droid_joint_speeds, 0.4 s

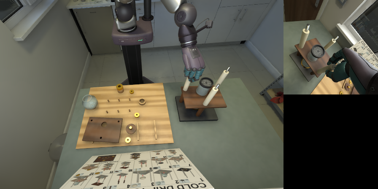R joints -22 31 13 89 -30 28 34, 568 304 235, -2 -2 -100, 94 34 -3, 14, tips 15 30 124, 21 60 125, 5 60 125, -10 40 66, -22 39 60. Torso joints 763. Base. Camera 955 91 662, -58 -2 -82, 4 100 -5

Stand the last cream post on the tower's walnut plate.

[0.00, 0.00, 0.00, 0.00, 0.00, 0.00, 0.00, 0.55, 0.000, -0.050, 0.001, 0.001, 0.046, -0.002, 0.000, 0.049, 0.000, 0.000, 0.000, 0.000, 0.000, 0.000, 0.000, 0.000, 0.000, 0.000, 0.000]
